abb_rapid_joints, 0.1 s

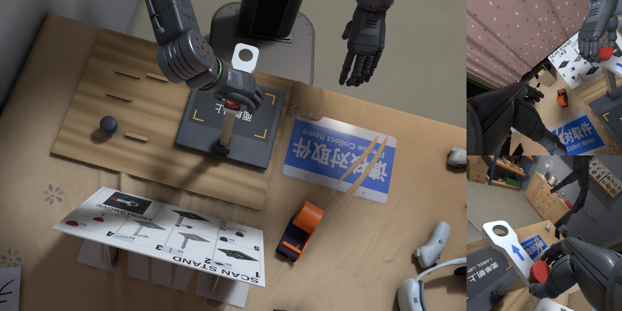R joints 89 25 -95 47 130 -77 -80, 620 -140 332, 0 0 -100, -11 99 0, 45, tips 13 11 105, 18 68 105, 3 68 105, -11 69 102, -23 70 92. L joints 114 30 -111 108 69 -68 85, 543 62 398, 0 0 -100, -100 0 0, 81, tips 13 10 103, 18 -89 104, 3 -90 105, -11 -90 102, -24 -88 86. Torso joints 827. Base. Camera 1013 -186 1164, -31 6 -95, -8 99 9
T_ROB_R: MoveAbsJ [89.4,25.5,-95.2,47.4,129.8,-77.2,-80.1], vmax, fine, tool0;
T_ROB_R: g_MoveTo 44.6;
T_ROB_R: Set_thumb [12.9,10.9,104.6];
T_ROB_R: Set_index [17.7,68.0,105.3];
T_ROB_R: Set_middle [3.3,68.2,105.3];
T_ROB_R: Set_ring [-10.7,68.8,101.9];
T_ROB_R: Set_little [-23.2,70.1,92.0];
T_ROB_L: MoveAbsJ [113.9,29.5,-111.4,108.4,69.0,-68.1,85.2], vmax, fine, tool0;
T_ROB_L: g_MoveTo 80.6;
T_ROB_L: Set_thumb [12.7,10.3,103.3];
T_ROB_L: Set_index [17.7,-89.0,104.3];
T_ROB_L: Set_middle [3.3,-89.5,105.2];
T_ROB_L: Set_ring [-10.5,-90.1,102.1];
T_ROB_L: Set_little [-23.7,-87.9,85.7];
Set_torso [827.2];
Set_base [0.0,0.0,0.0];

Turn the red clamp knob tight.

T_ROB_R: MoveAbsJ [89.4,25.2,-95.3,47.0,129.7,-77.2,-80.0], vmax, fine, tool0;
T_ROB_R: g_MoveTo 44.8;
T_ROB_R: Set_thumb [13.0,10.8,104.6];
T_ROB_R: Set_index [17.7,68.1,105.4];
T_ROB_R: Set_middle [3.5,68.7,105.3];
T_ROB_R: Set_ring [-10.7,69.1,101.9];
T_ROB_R: Set_little [-23.4,70.4,92.1];
T_ROB_L: MoveAbsJ [113.9,29.6,-111.4,108.3,69.0,-68.0,85.1], vmax, fine, tool0;
Set_base [-0.1,-0.2,0.0];
